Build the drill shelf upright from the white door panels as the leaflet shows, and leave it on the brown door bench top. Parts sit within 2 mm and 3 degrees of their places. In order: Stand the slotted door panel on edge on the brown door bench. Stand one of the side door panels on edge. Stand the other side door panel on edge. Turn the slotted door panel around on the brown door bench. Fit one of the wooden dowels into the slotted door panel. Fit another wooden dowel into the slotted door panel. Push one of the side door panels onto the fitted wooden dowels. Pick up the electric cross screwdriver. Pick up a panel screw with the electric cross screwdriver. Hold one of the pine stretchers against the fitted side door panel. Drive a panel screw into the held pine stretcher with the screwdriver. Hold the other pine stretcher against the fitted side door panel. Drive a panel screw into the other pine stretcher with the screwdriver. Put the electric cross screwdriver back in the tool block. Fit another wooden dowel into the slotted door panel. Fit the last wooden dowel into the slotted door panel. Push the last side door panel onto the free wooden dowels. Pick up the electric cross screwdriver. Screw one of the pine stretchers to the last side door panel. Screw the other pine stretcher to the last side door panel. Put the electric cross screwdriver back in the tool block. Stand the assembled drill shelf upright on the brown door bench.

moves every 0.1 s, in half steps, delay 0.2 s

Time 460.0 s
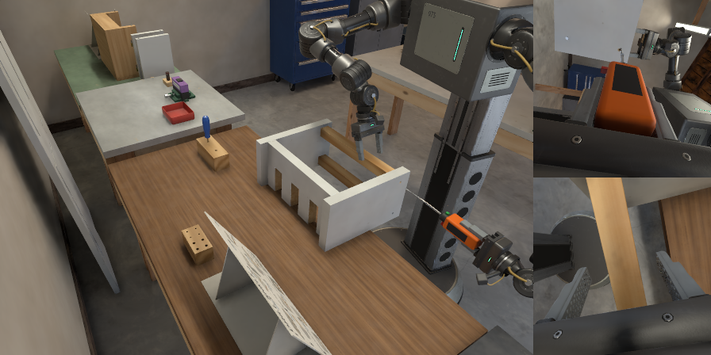C537 R591692533518594471414501449078e541607597 L637697449450494587503400495042e695632420

hold
hold
hold
R500500502500500500460
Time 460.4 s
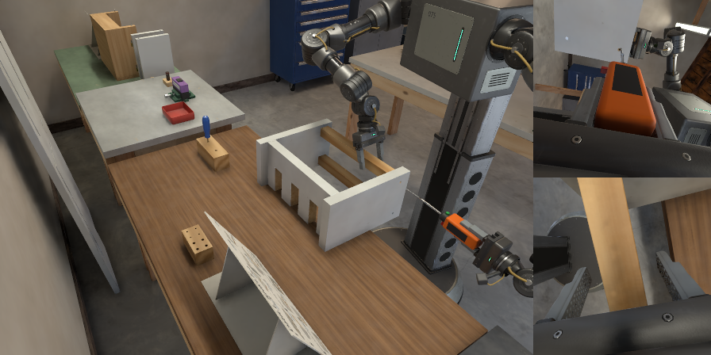C537 R593698531518594471414500449078e543612596 L637697449450494587503400495042e695632420

R500500502500500500460
R500500502500500500460
R500500500500500500460
R500500500500500500460
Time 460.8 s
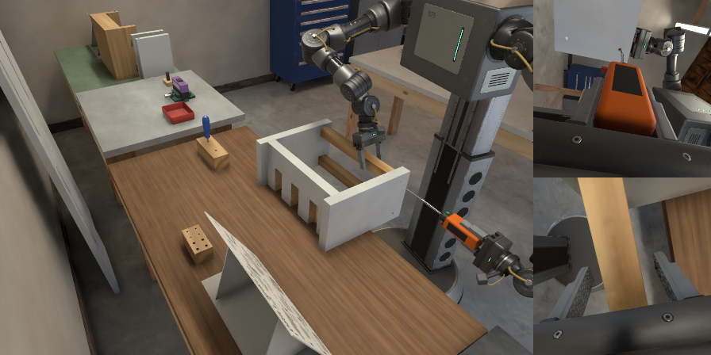C537 R593698531518594471414500449065e543612596 L637697449450494587503400495042e695632420

R500500500500500500460
R502498502500500500490
R502498502500500500490
R502500502500500500490
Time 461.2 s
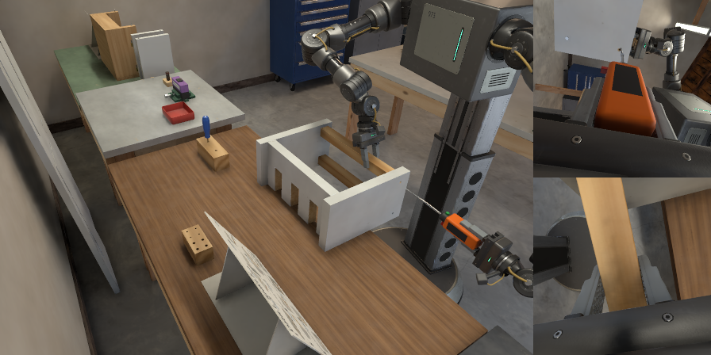C537 R592698531518594471414500449038e543612596 L637697449450494587503400495042e695632420

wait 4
L499498506
L500498512
L500498522
L501498528500502500500
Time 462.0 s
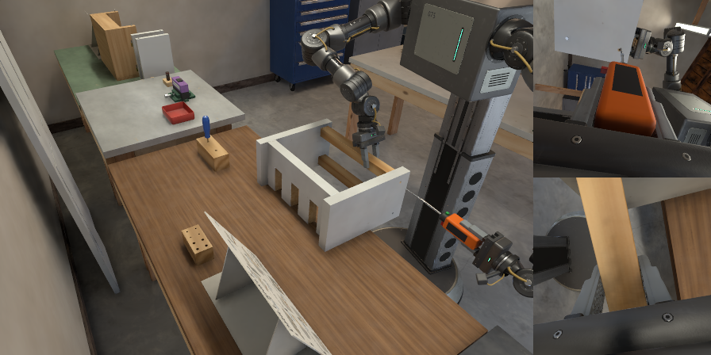C537 R592698531518594471414500449038e543612596 L637697449450494587503400494042e695632420

L499498529
L496498523
L495498517
L496498511
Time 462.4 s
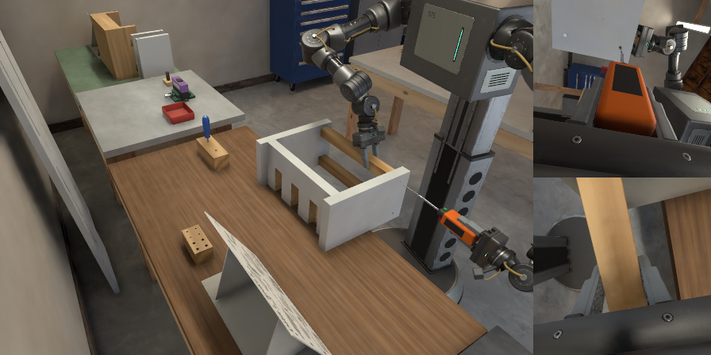C537 R592698531518594471414500449038e543612596 L637697454451494587503400495042e695631419

hold
hold
hold
L500498502
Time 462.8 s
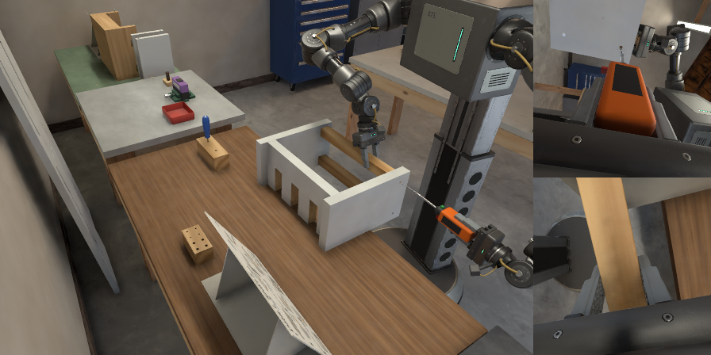C537 R592698531518594471414500449038e543612596 L636697456451494587503400495042e695631419

hold
L499498504
L499498506
L498498509
L498498509
L496498509
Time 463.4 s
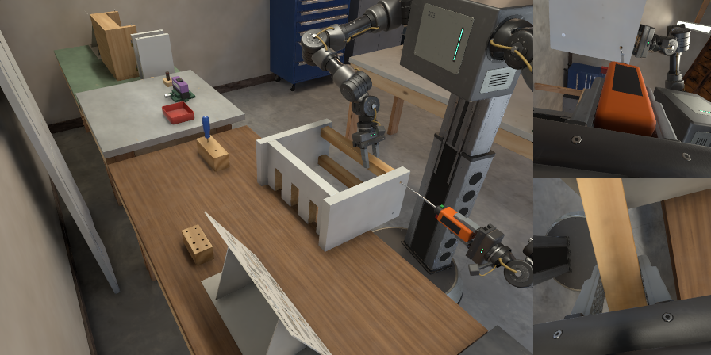C537 R592698531518594471414500449038e543612596 L636697456451494587503400495042e695631419

L496496511
L496496511500498500500
L498494509
L496494509498500498500
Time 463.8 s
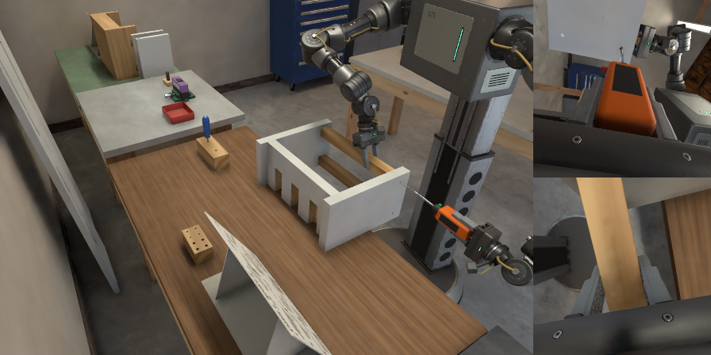C537 R592698531518594471414500449038e543612596 L635697458451494587503400495042e694631419

L496494509
L496492509498500498500
L496492509496500499500
L496492509496500499500
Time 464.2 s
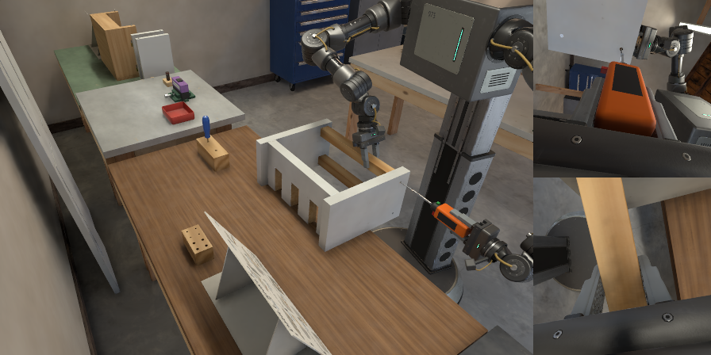C537 R592698531518594471414500449038e543612596 L634697460451496587502400496042e694629418

L496492509498500498500
L496494509498500498500
L496494509
L496496509
